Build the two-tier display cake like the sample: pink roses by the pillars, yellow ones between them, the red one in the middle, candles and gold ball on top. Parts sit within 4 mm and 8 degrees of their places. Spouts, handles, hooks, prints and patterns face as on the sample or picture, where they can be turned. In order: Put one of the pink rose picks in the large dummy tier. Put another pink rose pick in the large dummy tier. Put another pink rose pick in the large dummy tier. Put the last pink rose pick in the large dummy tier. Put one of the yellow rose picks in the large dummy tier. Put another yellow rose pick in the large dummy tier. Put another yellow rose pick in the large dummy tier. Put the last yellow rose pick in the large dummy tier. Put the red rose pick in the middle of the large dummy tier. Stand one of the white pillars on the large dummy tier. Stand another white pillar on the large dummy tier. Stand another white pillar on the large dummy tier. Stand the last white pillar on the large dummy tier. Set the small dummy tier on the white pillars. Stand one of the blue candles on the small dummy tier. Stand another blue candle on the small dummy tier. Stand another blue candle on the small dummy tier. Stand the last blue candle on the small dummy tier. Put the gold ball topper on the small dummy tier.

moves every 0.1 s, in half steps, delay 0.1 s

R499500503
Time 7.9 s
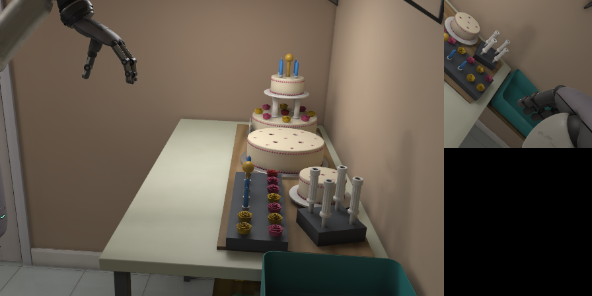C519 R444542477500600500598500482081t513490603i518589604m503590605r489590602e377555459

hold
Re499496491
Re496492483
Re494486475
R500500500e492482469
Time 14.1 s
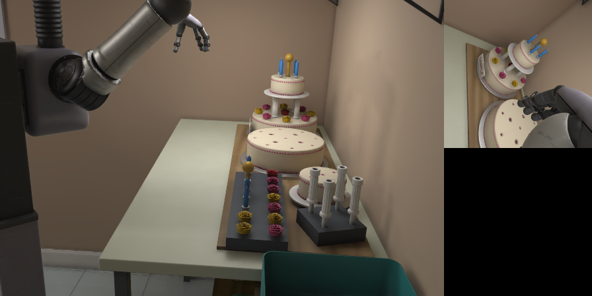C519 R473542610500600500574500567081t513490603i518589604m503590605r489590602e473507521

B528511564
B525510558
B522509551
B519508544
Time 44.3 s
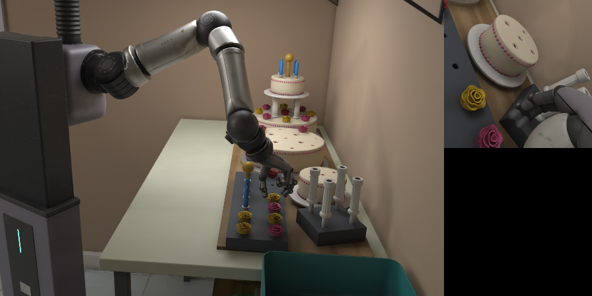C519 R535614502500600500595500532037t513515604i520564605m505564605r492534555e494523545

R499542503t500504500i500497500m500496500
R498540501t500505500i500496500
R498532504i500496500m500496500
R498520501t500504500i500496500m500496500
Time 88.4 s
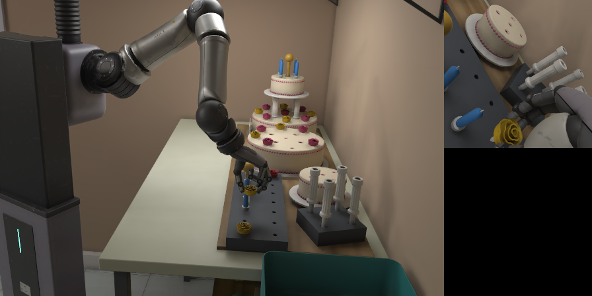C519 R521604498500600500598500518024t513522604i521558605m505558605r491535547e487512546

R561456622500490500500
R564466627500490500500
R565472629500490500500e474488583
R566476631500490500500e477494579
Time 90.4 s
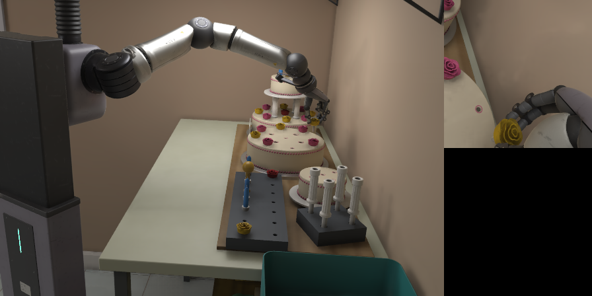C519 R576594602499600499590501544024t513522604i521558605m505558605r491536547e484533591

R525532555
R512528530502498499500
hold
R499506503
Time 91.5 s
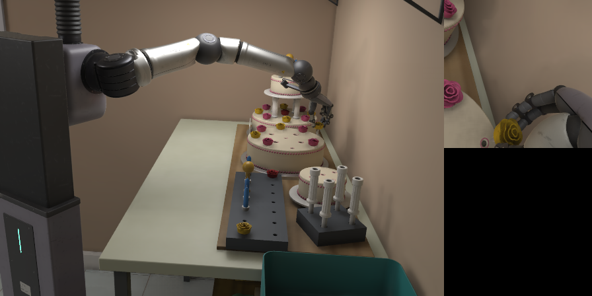C519 R580600609500600500589500545024t513522604i521558605m505558605r491536547e488540590

hold
hold
hold
R496506500
R494516499
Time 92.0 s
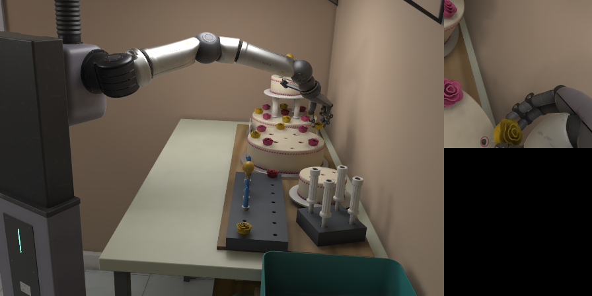C519 R580600608500600500589500545024t513522604i521558605m505558605r491536547e488540590

R494524499
R494526499
R497530499
R497532499
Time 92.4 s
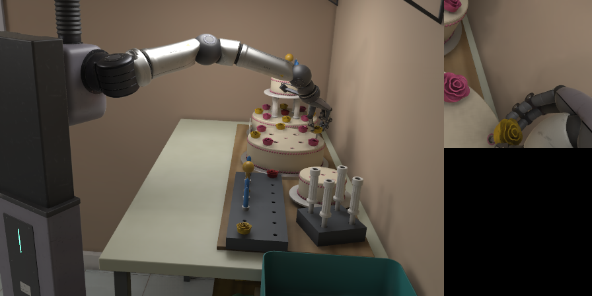C519 R579604609500600500589500545024t513522604i521558605m505558605r491536547e488541591

R497532499
R497528499
R497520499
hold
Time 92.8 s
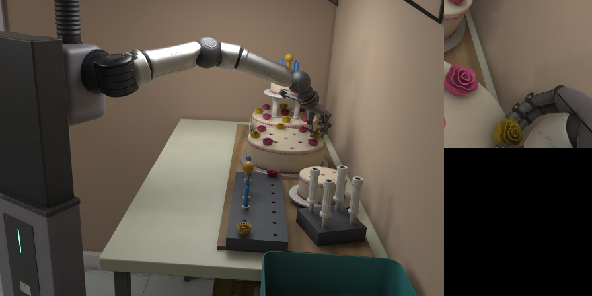C519 R579608609500600500589500545024t513522604i521558605m505558604r491536547e488543590

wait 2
R497504499t501516496i498491498m500493498
R497502499t500505499i499497500m500497500
R497500499t500499500i500501500m500501500
Rt500498500i501502500m500502500
R497496499t500497500i500503500m500503500
R497490499t500496500i500504500m500504500
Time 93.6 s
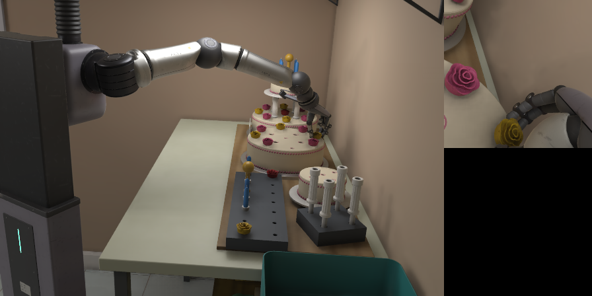C519 R579608609500600500589500545028t513520604i521560605m505560605r491536547e488543590

R497474499t500495500i500504500m500505500r500499504
R497458495i500502500m500502500r500498505e493486504
R487442475500502500500r500498506
R472436449500504500500i499500500r500499505
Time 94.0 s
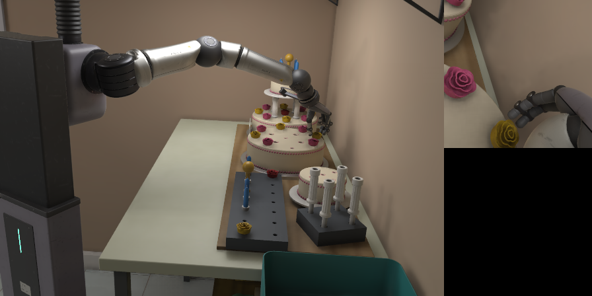C519 R579604608500600500589500545037t512515604i521564605m505564605r492534551e487541591

R456444416500508500500
R444464389500510500500r500500502
R437482374500510500500e472418482
R434494369500510500500r500500501e478428473
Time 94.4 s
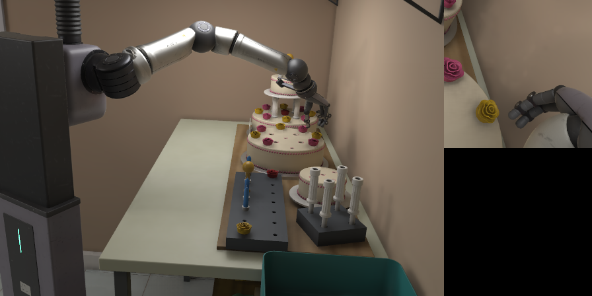C519 R573596595500600500591500541037t512515604i520564605m505564605r492534555e482527590

R433500368498510501500e484438467
R431502366498512501500e490444459
R433504365498512501500e494450454
R433506365500512500500e499458451
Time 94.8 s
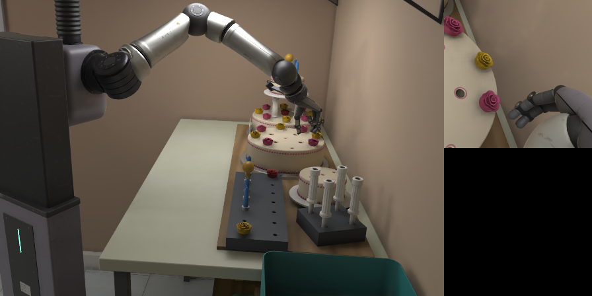C519 R562596573500600500593500536037t512515604i520564605m505564605r492534555e480517584

R434508366500512500500e505466447
R434510366500512500500e509472447
R434510369498512501500e512478445
R434510369498510501500e515484441
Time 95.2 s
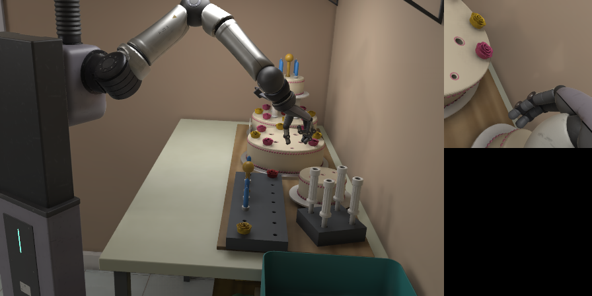C519 R552598551501600500596499529037t512515604i520564605m505564605r492534555e481511575

R434510369498510501500e518490439
R434510366500512500500e520496435
R434512366500512500500
R435514368500512500500
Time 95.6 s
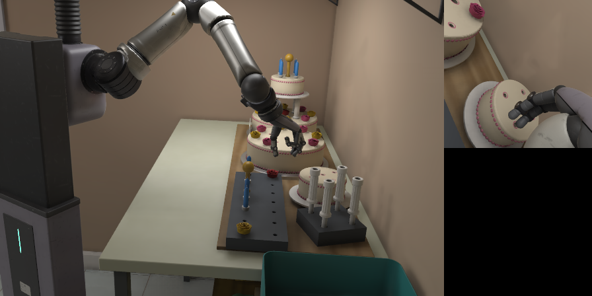C519 R541600529500600500597499523037t512515604i520564605m505564605r492534555e484510565

R435514368500512500500
R435516368498512501500
R435516368498512501500
R436518370498510501500
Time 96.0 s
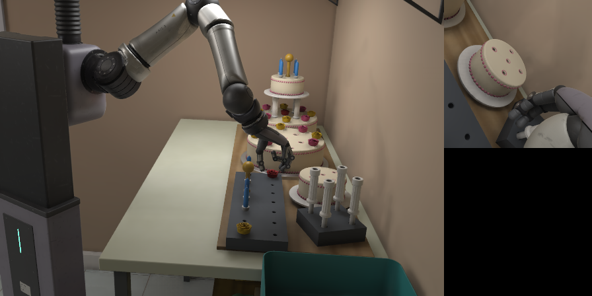C519 R531602508501600500599499517037t512515604i520564605m505564605r492534555e487512552

R435522371500510500500e524542414
R437526374500510500500
R443532387500510500500
R453538407498508501500
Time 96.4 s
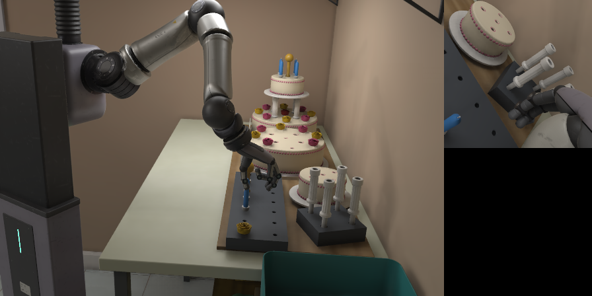C519 R521606486500600500599500511037t512515604i520564605m505564605r492534555e490519537

R467540436498506501500
R480538461
R489526483
R497514495
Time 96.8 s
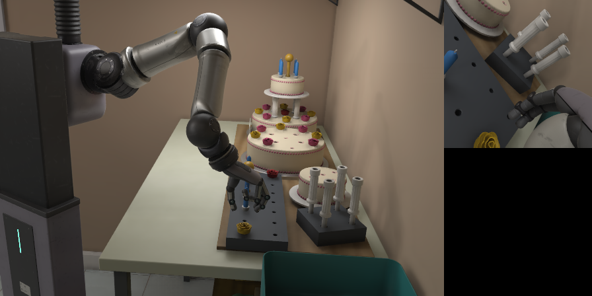C519 R515612476500600500600500508037t512515604i520564605m505564605r492534555e492525530

R498504501
hold
hold
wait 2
R499500503
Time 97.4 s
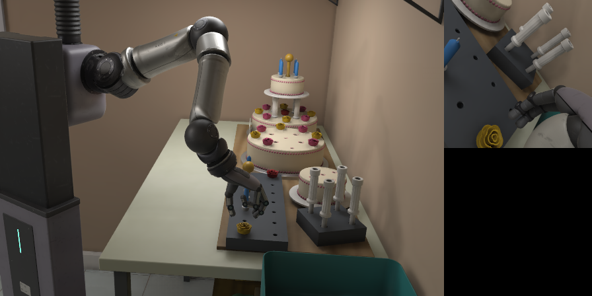C519 R515614475500600500600500508037t512515604i520564605m505564605r492534555e492525529

R500500504
hold
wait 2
R499506503
R499518503
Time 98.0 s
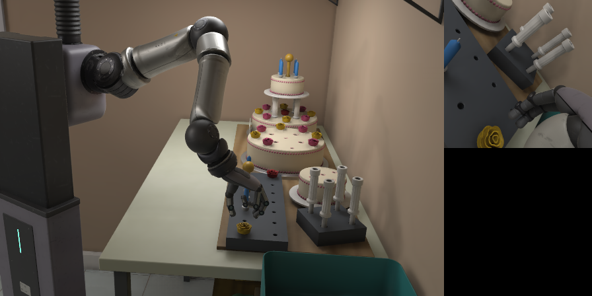C519 R515614476500600500600500508037t512515604i520564605m505564605r492534555e492525529

R499532503
R498540501t500504500i500496500m500497500
R501538502t500505500i500495500m500496500
R499532503i500495500m500496500
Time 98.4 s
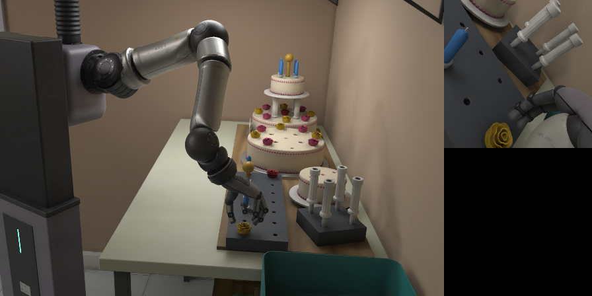C519 R515620476500600500600500508032t513517604i520561605m505562605r492534555e492528527

R499518503t500504500i500495500m500496500
Rt500501500i500495500m500496500
Ri500499500m500501500
Rt501509498i500497499m500498499r500500499
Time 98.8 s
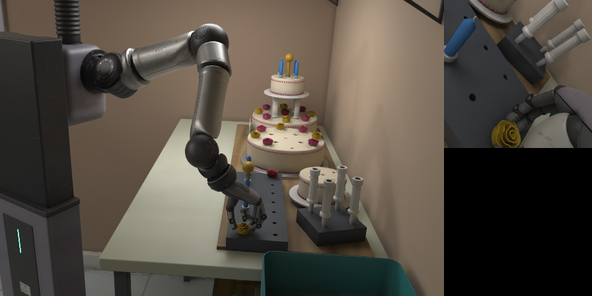C519 R516622476500600500600500508028t512518605i520557606m505559605r492534555e492529526

Rt502518495i499493498m500494498r500500497
Rt502523493i499490497m500490497
Rt502520494
Rt502521494i498488497m500490497r500500498
Ri498489497r500500498
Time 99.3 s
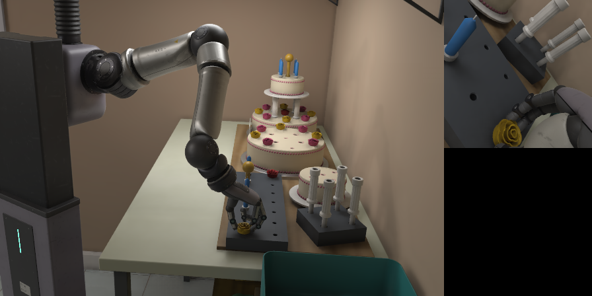C519 R516622476500600500600500508024t512521604i520557605m505558604r492534552e492530526

Rr500500498
R498494501r500500498
R498480501
R499462503r500501498
R500446507
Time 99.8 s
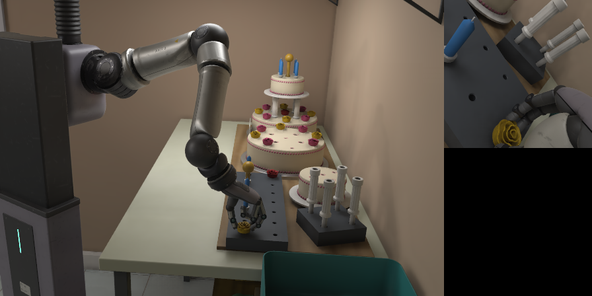C519 R516620475500600500600500508024t512521604i520557605m505558605r492534549e492528527

R507436526500496500500
R519432556500488500500r500501499
R532438588500482500500
R541448614500476500500
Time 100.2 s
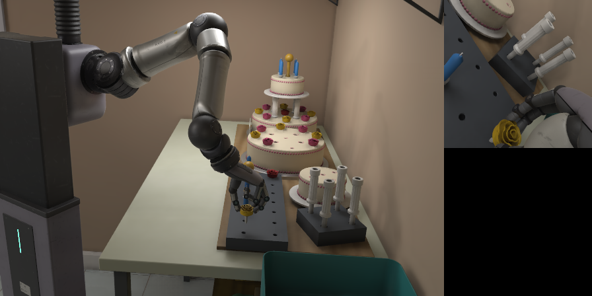C519 R518610482500600500599500512024t512521604i520557605m505558605r491535548e491521535

R545458628500472500500
R547466634500470500500
R548472635500468500500
R548474635500470500500e480472577
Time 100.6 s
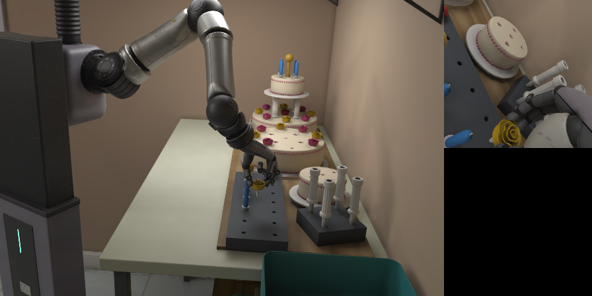C519 R526604503500600499596500528024t512521604i520557605m505558605r491535548e488513548

R546476636500470500500e479478575
R547478638502470499500e479484572
R546480636502470499500
R548480635502470499500
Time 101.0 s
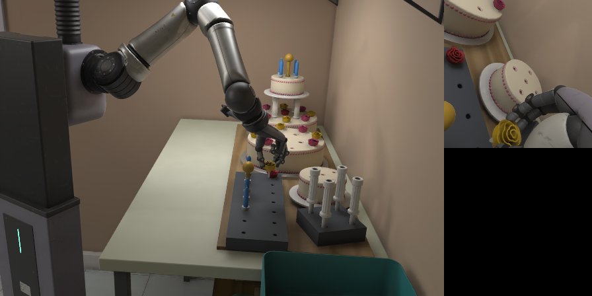C519 R534601525500600500590500544024t512521604i520557605m505558605r491535548e484509560

R548480635500470500500
R549480637500470500500e484502557
R549482637500470500500e488508555
R549484637500468500500e493514552
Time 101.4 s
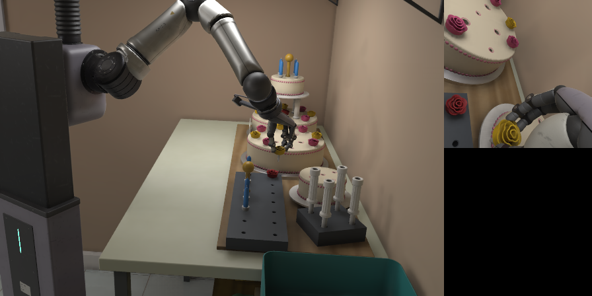C519 R543598547500600499581500559024t512521604i520557605m505558605r491535548e481509570

R548486635502468499500e496520545
R548488635502470499500e499524543
R545492628502472499500e505528537
R540498615500474500500e509530532
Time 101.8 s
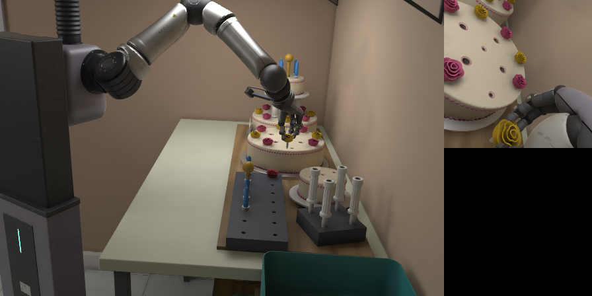C519 R551596569500600500570500572024t512521604i520557605m505558605r491535548e481512577

R530506592500480500500e512530523
R521516563500486500500e513528513
R512518537502492499500e511522507
hold
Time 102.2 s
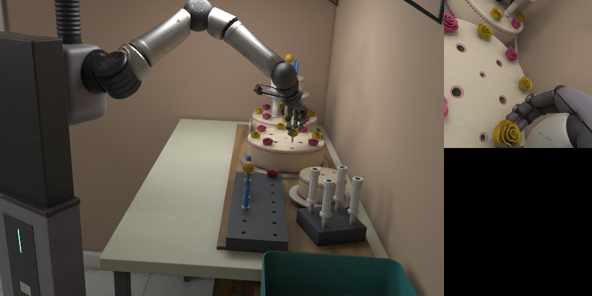C519 R556598581500600499562501578024t512521604i520557605m505558605r491535548e483517581

hold
hold
hold
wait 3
R496498498
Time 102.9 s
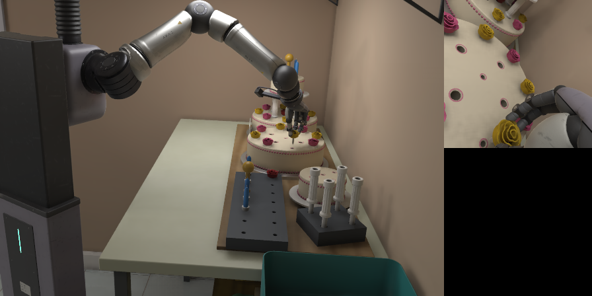C519 R556599582500600500562500578024t512521604i520557605m505558605r491535548e483518581

hold
hold
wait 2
R497508499
R497518499
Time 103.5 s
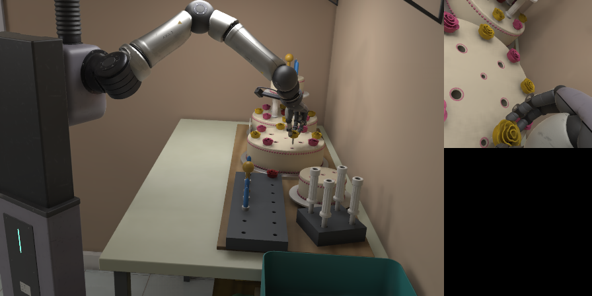C519 R556599582500600500562500578024t512521604i520557605m505558605r491535548e483518581

R499524498
R497526499
R498530501
R497532499
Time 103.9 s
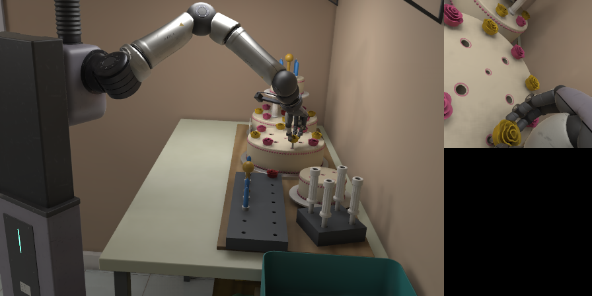C519 R556603582500600500562500578024t512521604i520557605m505558605r491535548e485519580

R497532499
R498530501
hold
R499512498
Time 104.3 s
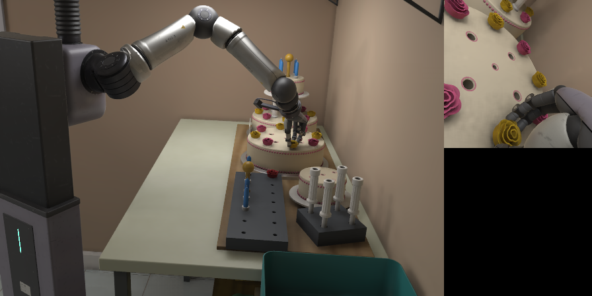C519 R556608582500600500562500579024t512521604i520557605m505558605r491535548e486521579

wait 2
R497504499t502516496i499491498m500493498r500501499
Rt501505499i499497499m500497499r500500499
R498502501t500499500i500501500m500501500r500499500
R497500499t500498500i500502500m500502500r500499501
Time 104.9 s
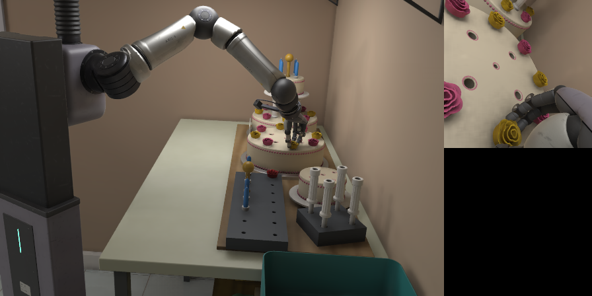C519 R556608582500600500562500579025t513520604i520558605m505558605r491536547e486521579

R497496499t500497500i500503500m500503500r500500501
R497490499t500496500i500504500m500504500
R498478501t500496500i500504500m500505500r500499503
R496466498m500502500r500499505
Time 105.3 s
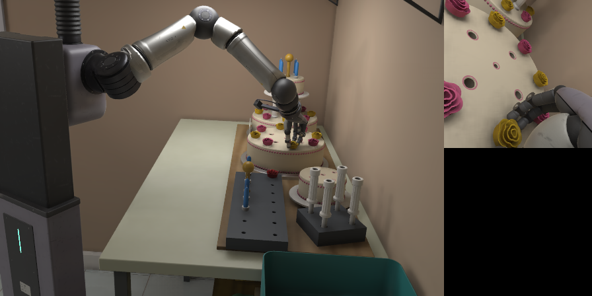C519 R556607582500600500562500578033t512517604i520562605m505562605r491535548e486521579

R488454484500502500500e482476505
R474450467500506500500r500500504
R455468441500512500500r500500503
R440496417500516500500
